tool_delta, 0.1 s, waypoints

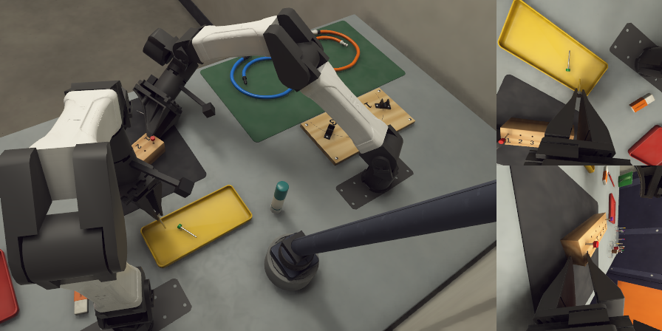R -153 692 548, -53 47 -70, -30 -88 -37, 26. L -113 645 325, 17 98 -13, -57 -1 -82, 9. Camera 1523, 8 82 57, 100 -9 0

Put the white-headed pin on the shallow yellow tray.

R500500499500500500500 L524507520499510500496
